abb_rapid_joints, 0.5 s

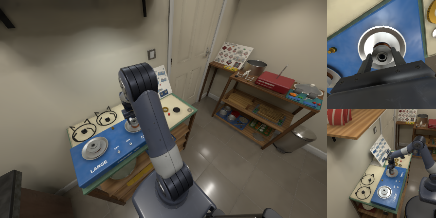R joints 7 39 87 0 54 2, 518 -57 112, 0 0 -100, -16 -99 0, 56. Torso joints 521. Base. Camera 3 101 729, 54 -46 -71, -64 -76 0
MoveAbsJ [7.1,39.2,86.7,0.0,54.1,2.0], vmax, fine, tool0;
g_MoveTo 55.7;
Set_torso [520.7];
Set_base [0.0,0.0,0.0];

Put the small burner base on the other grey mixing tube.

MoveAbsJ [7.2,39.8,87.0,0.0,53.3,1.9], vmax, fine, tool0;
g_MoveTo 45.1;
